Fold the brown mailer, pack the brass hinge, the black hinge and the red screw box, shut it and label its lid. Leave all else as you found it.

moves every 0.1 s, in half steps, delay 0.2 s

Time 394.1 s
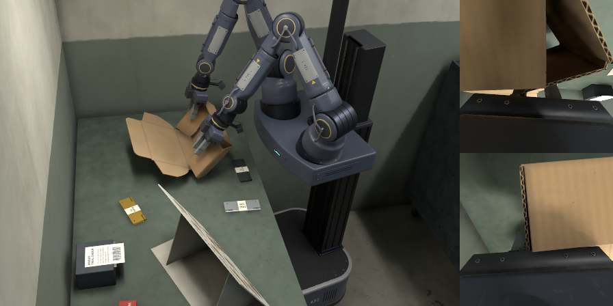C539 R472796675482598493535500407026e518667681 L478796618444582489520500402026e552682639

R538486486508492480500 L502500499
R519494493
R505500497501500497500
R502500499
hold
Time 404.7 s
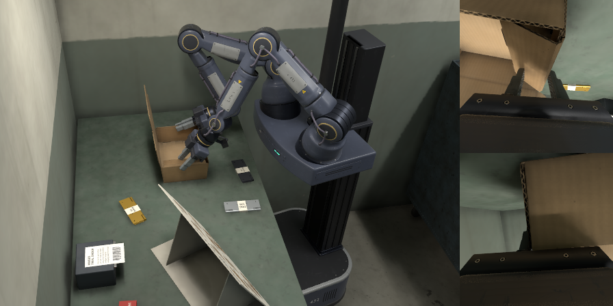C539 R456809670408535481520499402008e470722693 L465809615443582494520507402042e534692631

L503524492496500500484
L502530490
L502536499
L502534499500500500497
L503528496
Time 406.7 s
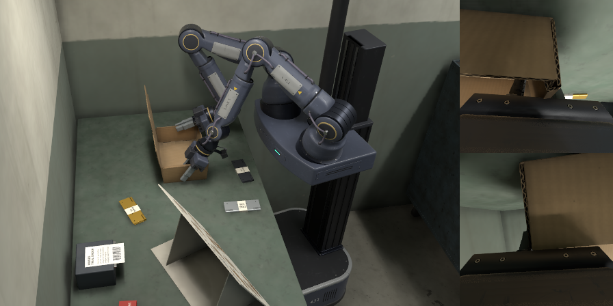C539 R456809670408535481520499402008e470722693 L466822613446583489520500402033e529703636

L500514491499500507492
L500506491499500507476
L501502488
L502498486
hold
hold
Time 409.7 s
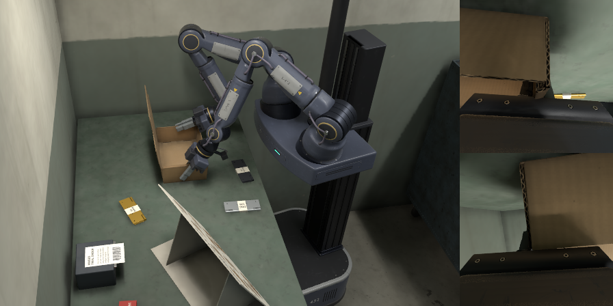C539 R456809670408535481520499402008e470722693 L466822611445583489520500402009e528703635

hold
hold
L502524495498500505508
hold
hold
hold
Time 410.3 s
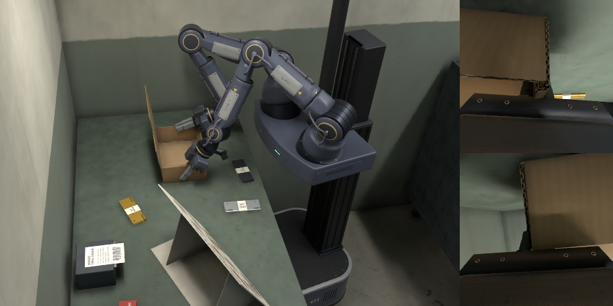C539 R456809670408535481520499402008e470722693 L466822611445583489520500402009e528703635

hold
L502522495498500505508
hold
hold
L502522495498500505510
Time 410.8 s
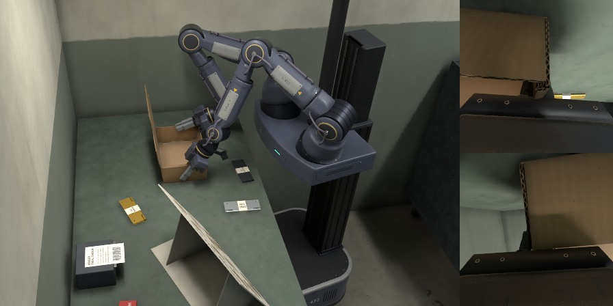C539 R456809670408535481520499402008e470722693 L466822611445583489520501402009e528703635

hold
hold
hold
hold
hold
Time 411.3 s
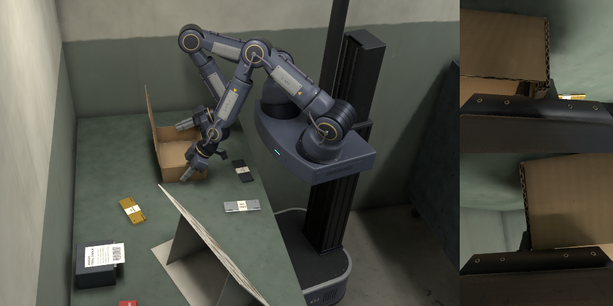C539 R456809670408535481520499402008e470722693 L466822611446583489520501402019e528703635

hold
hold
L502522495495500504494
L502522495494500505500
L500522496492500506500
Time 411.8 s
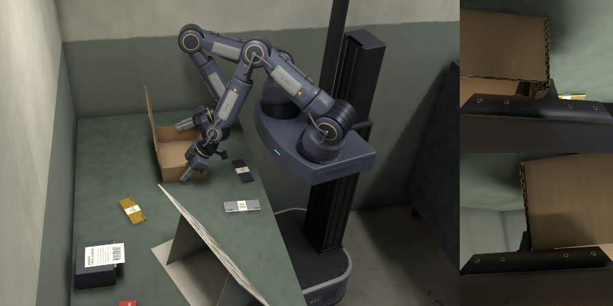C539 R456809670408535481520499402008e470722693 L466822611446584489520500402019e528703635

L500522496491500504500
L500522496492500506500
L500522496495500507500
hold
hold
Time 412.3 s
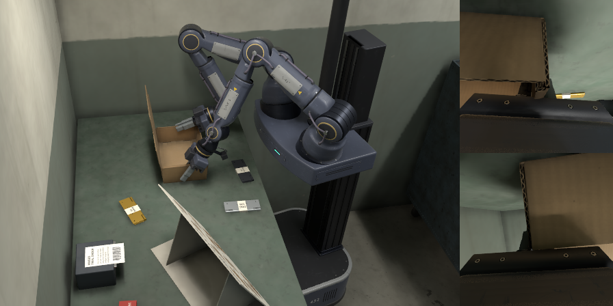C539 R456809670408535481520499402008e470722693 L466822611447584487519496402013e529704637

hold
L500528496495498507500
L501532493
L501536493494498505500
L501540493
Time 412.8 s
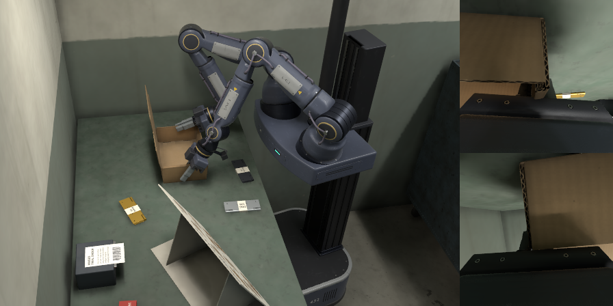C539 R456809670408535481520499402008e470722693 L466822610447584486519496402013e529704637

L501540493495498507500
hold
L501530493
L500520496
hold
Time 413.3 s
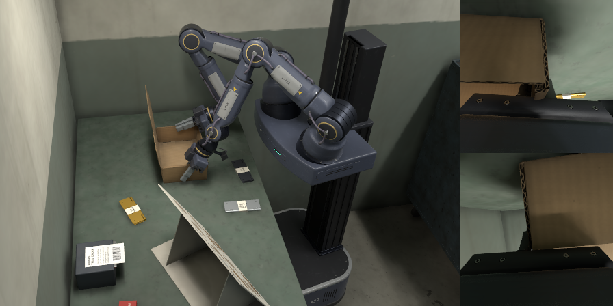C539 R456809670408535481520499402008e470722693 L467822611448584486518495402013e529704636

L500520496
hold
hold
L502528495
L501536493
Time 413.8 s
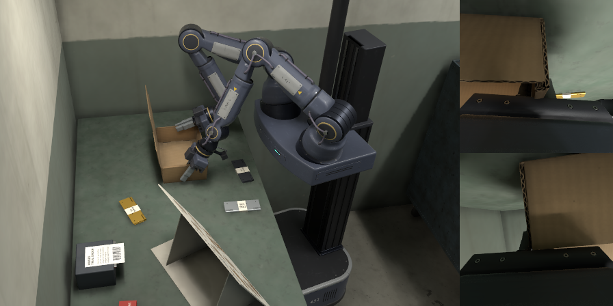C539 R456809670408535481520499402008e470722693 L466822610447584486518495402014e529704637

L503544492
L502550490
R499500498 L499500498500500500500
L499500498
hold
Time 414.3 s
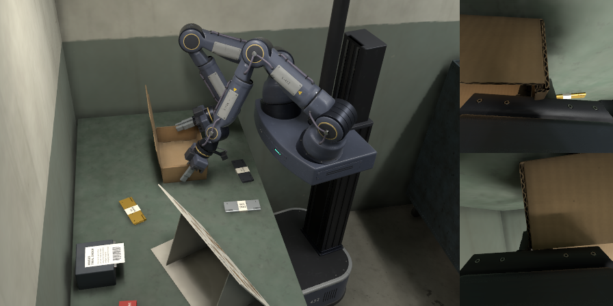C539 R456809670408535481520499402008e470722693 L467822611449585487518495402013e528704636

hold
hold
R504498500499500498510 L504502498501498506513
R502498499501502497506 L502502499502496508500
R502498499 L501500497503496510500
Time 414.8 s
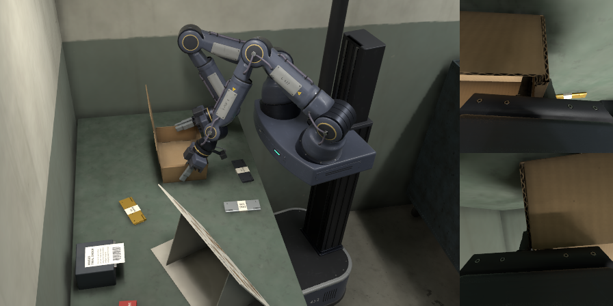C539 R456809670408534481520498402008e470722693 L466822611448584488518497402013e528702635

R502500499501500497500 L501500497503498510500
R502508499504500485500 L501502497501498506500
R500518500508502472500
R498524501510502466500
R497528499509500463500
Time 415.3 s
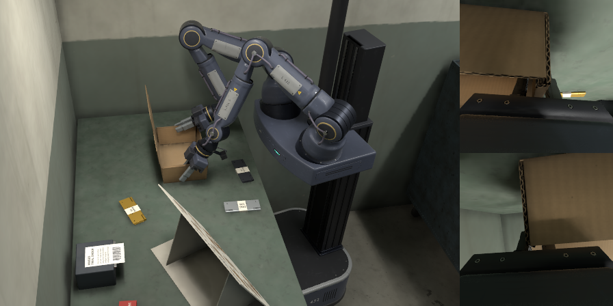C539 R456810670412545482520500402014e473715693 L465821611445582488520499402026e529703636

R496532500509500463500
R496528500508502465500
R497524499508502465500
R497520499507500468500
R497516499507498472500
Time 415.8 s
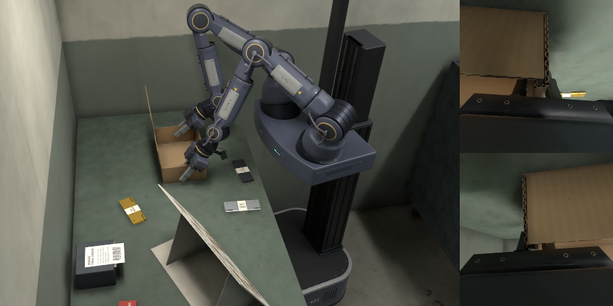C539 R455817670432572487519500402014e480700694 L465821611444582488520499402026e529703637

R499512498504500480500
hold
R500502500501500497500
hold
R500500500502500499486
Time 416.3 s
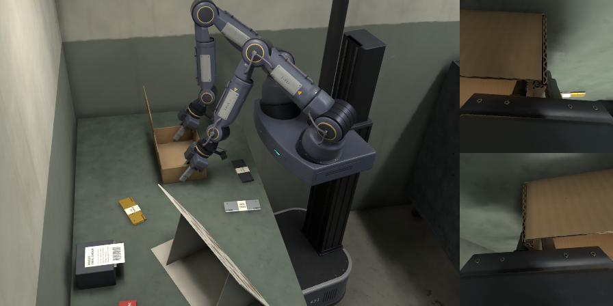C539 R454820670444582489520500402014e482696693 L465821611445582488520499402026e529703637

hold
hold
L503504496
R500500500501504502500
hold
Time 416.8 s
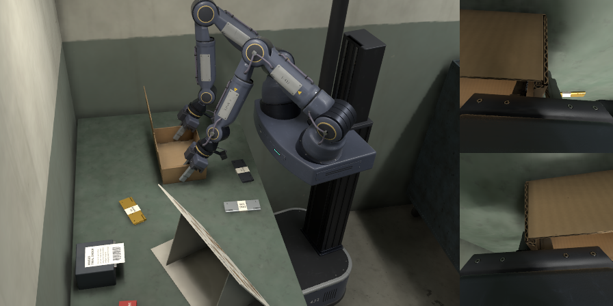C539 R454820669445583488522500402009e483695693 L465821611444582488520499402026e529703637

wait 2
R500508500501506502508
R502516499
R502524499
R502532499
R502538499
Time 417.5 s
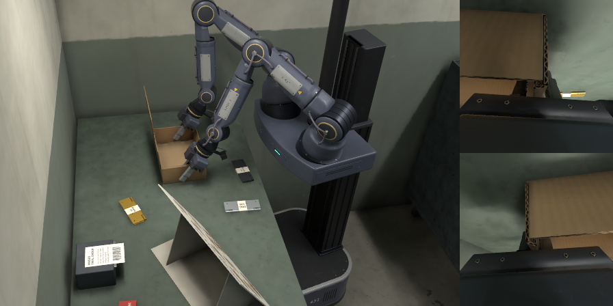C539 R454820669445582487522500403009e482696694 L465821611444582488520500402026e529703636

R502534499502504504508
R500500500500500500500 L500500500500500500500
hold
R499500498
hold
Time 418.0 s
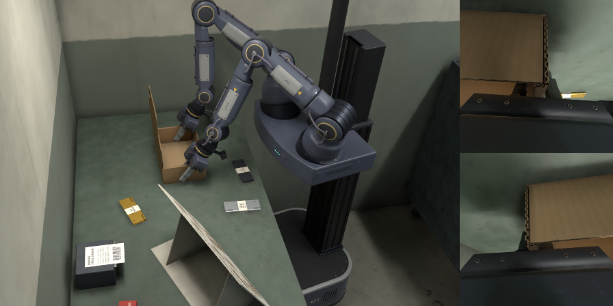C539 R455822669448584487522499402010e483696694 L465821611445583488520500402026e529703636

hold
L503500496501500502497
L503500496501500502496
L505502496499500503500
L505502497
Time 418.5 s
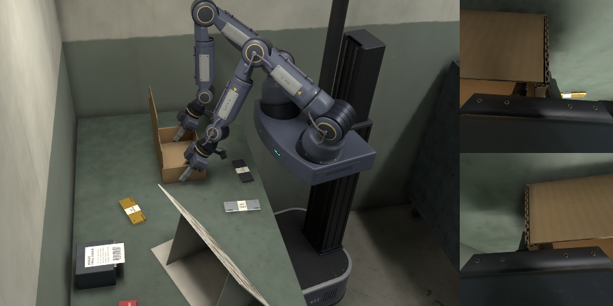C539 R455822669448584487522499402010e483696693 L465821611445583488520500402026e529703636

L507504497500502504497
hold
L507506497501500502497
L505512496
L506518495499500503497
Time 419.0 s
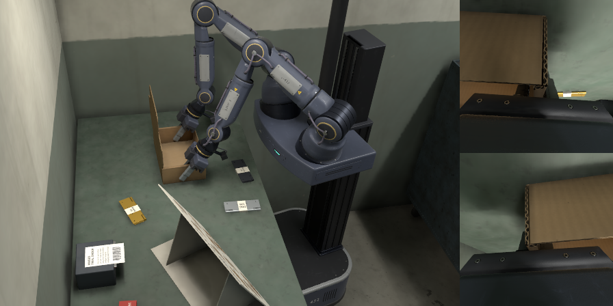C539 R455822669448584487522499402010e482696693 L465821611444582489520500402016e529703636

L505522493
L506528495499502503497
L505534493
L505538493499502503497
L505538493500502504500
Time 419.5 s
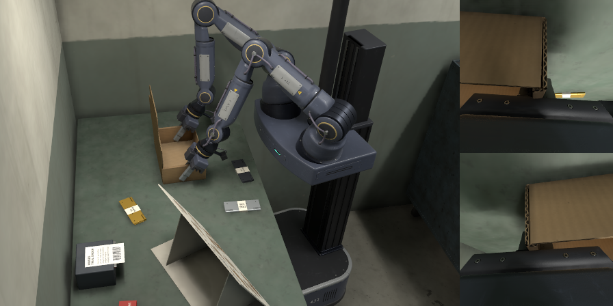C539 R455822670448584488522499402010e482696693 L466822611445583488521500402012e528704636

L505534496
L503526496
L503518496
L501516497500502509496
L501516497500502509508
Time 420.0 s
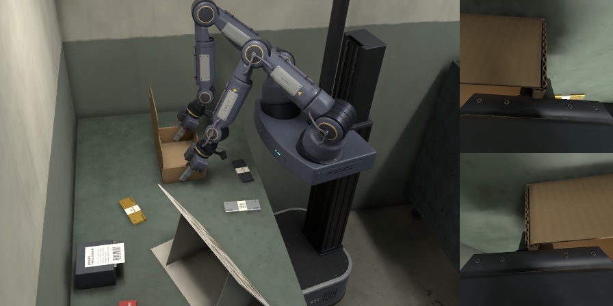C539 R455822670448584488522499402010e482696693 L466822611447584488521499402010e528703634

hold
hold
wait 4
L503524496
L502530495
L502538495
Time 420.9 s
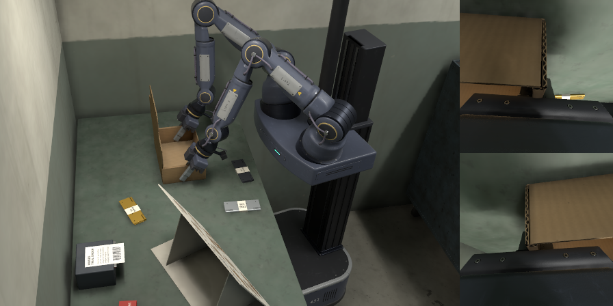C539 R455822670448584488522499402010e482696693 L466822611447584488521500402010e528703634

L502544495
L502544495
L502540495
L502528495
L500514496
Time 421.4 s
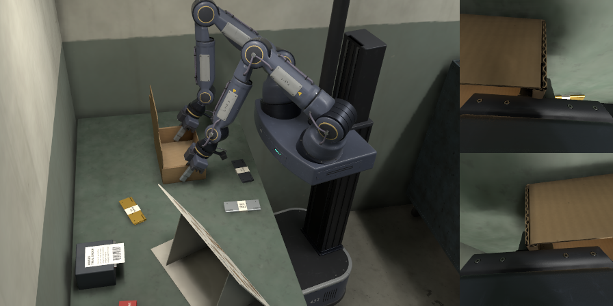C539 R455822670448584488522499402010e482696693 L466822611447584488521500402010e527703634

L501510497
hold
hold
R499502498501500502516 L501514497500502509516
hold
hold
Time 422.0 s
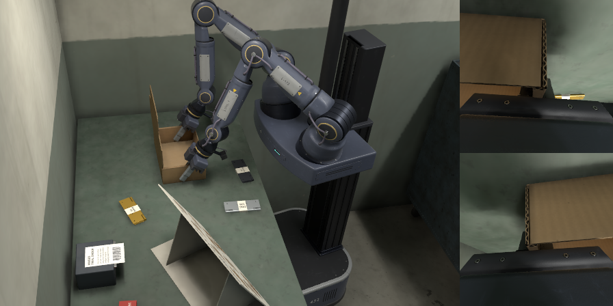C539 R455822670448584488522499402010e483696693 L466822611447584488521500402010e528703634

hold
L503514496
L503514496499502507500
R498500496 L503512496
R487496495 L500502496
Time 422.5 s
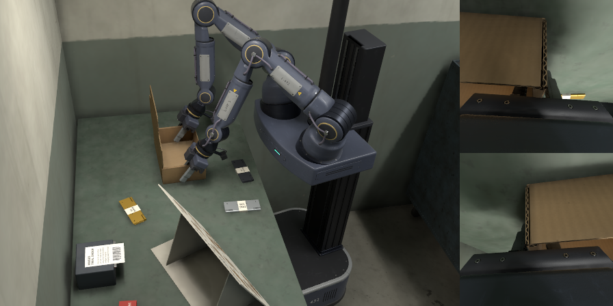C539 R455822670448584488522500402026e482696693 L466822611446583489520500402026e528703634

R477486493 L497486495
R487462495 L501458497
R509434500 L512432501
R519422502 L517422503
R519422502 L517422503
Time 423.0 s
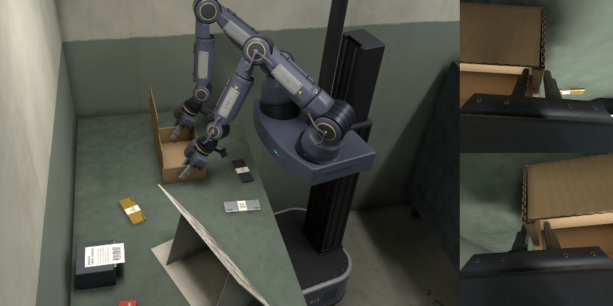C539 R452814669447584488522500402026e488688693 L466814611444582489520500402026e532696634

R517424503 L517424503
R514430502 L516430501
R511458499 L509458500
R506488499 L504488498
R500500500
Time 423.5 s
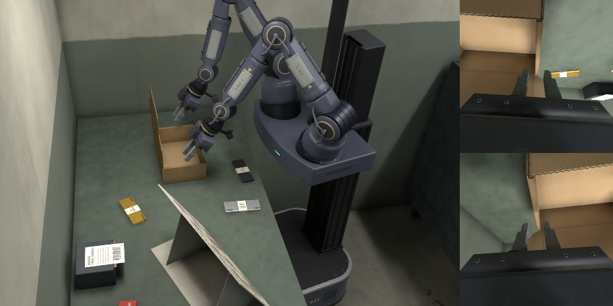C539 R456796670447584488522499402026e506673695 L470796611443582489520500402026e544682629

hold
B500500499
B500504494
B501510483
B501517470
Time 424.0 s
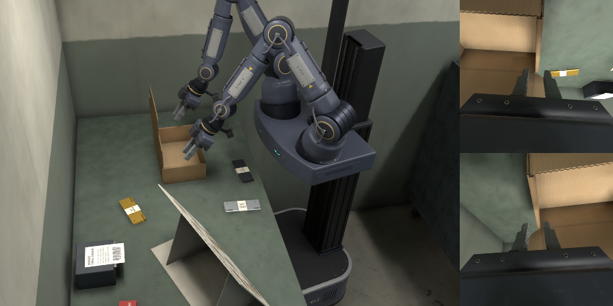C539 R456796671447584488521500402026e507673695 L470796612443582489519500402026e544682629

B502524459
B502530450
B503535441
B504539433
B504542428
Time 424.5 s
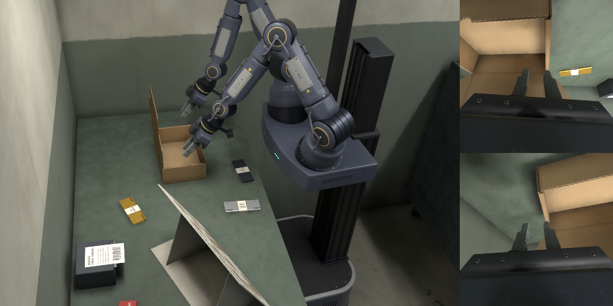C539 R465796678446584497505500400026e519673694 L469796618442582499503500400026e545682623

B504545424
B505545423
B505543426
B504542428
B503540432
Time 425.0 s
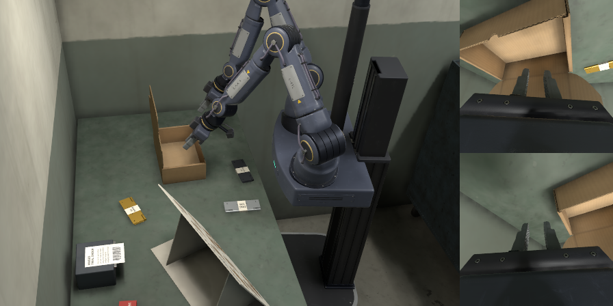C539 R481796687447584511479500402026e535673690 L470796628444582513477500403026e544682615

L504498498 B503535440
B503530448
B502525458
B501518470
B501510483
